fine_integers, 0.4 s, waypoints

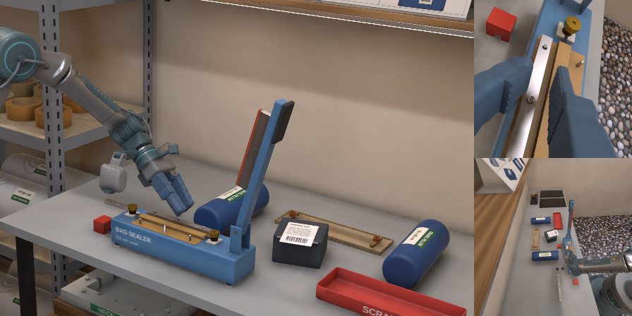R 423 -441 119, -30 -71 -63, -95 24 18, 22. Base. Camera -1103 -1044 854, 90 27 -34, 31 -95 4
42346,-44090,11863,14969,-17550,4950,2157,0,0,0

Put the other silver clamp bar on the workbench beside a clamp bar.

42752,-44162,9077,14974,-17569,4928,2157,0,0,0
